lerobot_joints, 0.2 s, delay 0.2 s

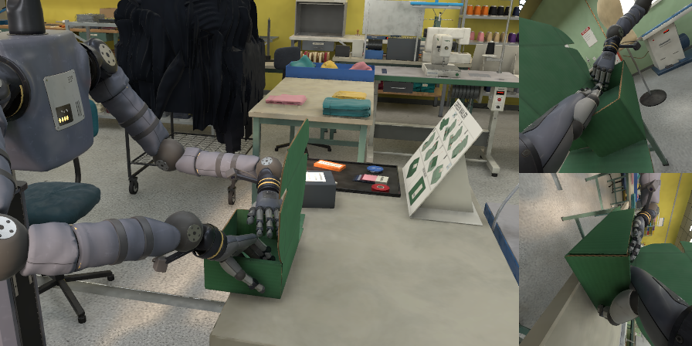R joints 48 46 -74 100 -135 26 141, 572 -122 26, 68 -3 -74, 6 100 1, 12, tips 12 31 124, 21 58 125, 4 59 125, -13 59 122, -27 59 109. L joints 27 20 -22 73 89 -72 -69, 536 84 10, -1 -47 -88, -24 86 -45, 25, tips 48 -106 74, 26 -139 102, 4 -153 102, -18 -145 98, -40 -123 85. Torso joints 701. Base. Camera 712 -1015 591, -15 93 -34, 99 17 2
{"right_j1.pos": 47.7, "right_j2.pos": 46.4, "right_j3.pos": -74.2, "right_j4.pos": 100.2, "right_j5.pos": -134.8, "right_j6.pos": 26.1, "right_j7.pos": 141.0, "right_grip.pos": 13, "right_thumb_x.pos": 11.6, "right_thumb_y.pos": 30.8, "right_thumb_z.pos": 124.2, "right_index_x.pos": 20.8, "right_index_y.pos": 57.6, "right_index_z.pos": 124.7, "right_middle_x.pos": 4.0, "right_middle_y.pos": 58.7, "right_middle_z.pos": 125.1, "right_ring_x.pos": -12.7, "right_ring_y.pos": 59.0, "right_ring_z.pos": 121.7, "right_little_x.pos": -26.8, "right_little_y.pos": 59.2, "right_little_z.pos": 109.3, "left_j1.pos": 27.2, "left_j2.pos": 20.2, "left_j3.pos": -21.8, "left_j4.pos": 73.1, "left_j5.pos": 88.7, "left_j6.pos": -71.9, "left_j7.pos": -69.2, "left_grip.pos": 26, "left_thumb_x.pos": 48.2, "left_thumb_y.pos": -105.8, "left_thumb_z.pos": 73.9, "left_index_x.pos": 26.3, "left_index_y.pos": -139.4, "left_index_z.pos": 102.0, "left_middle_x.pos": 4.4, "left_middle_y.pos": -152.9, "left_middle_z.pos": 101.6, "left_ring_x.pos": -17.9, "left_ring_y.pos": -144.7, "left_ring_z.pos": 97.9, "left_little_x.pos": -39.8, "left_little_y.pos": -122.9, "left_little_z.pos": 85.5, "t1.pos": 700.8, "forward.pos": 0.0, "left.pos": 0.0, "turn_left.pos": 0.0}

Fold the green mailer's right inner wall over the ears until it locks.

{"right_j1.pos": 46.6, "right_j2.pos": 45.6, "right_j3.pos": -73.9, "right_j4.pos": 99.0, "right_j5.pos": -135.8, "right_j6.pos": 25.6, "right_j7.pos": 140.7, "right_grip.pos": 0, "right_thumb_x.pos": 15.5, "right_thumb_y.pos": 37.8, "right_thumb_z.pos": 123.2, "right_index_x.pos": 20.8, "right_index_y.pos": 49.5, "right_index_z.pos": 124.7, "right_middle_x.pos": 4.0, "right_middle_y.pos": 53.8, "right_middle_z.pos": 125.1, "right_ring_x.pos": -12.7, "right_ring_y.pos": 54.1, "right_ring_z.pos": 121.7, "right_little_x.pos": -27.8, "right_little_y.pos": 54.2, "right_little_z.pos": 109.3, "left_j1.pos": 26.6, "left_j2.pos": 19.1, "left_j3.pos": -21.1, "left_j4.pos": 69.7, "left_j5.pos": 90.2, "left_j6.pos": -72.0, "left_j7.pos": -72.7, "left_grip.pos": 27, "left_thumb_x.pos": 48.5, "left_thumb_y.pos": -105.6, "left_thumb_z.pos": 74.1, "left_index_x.pos": 27.2, "left_index_y.pos": -143.4, "left_index_z.pos": 97.0, "left_middle_x.pos": 4.5, "left_middle_y.pos": -152.8, "left_middle_z.pos": 102.4, "left_ring_x.pos": -18.0, "left_ring_y.pos": -144.9, "left_ring_z.pos": 97.7, "left_little_x.pos": -40.3, "left_little_y.pos": -124.9, "left_little_z.pos": 81.0, "t1.pos": 698.9, "forward.pos": 0.0, "left.pos": 0.0, "turn_left.pos": 0.0}
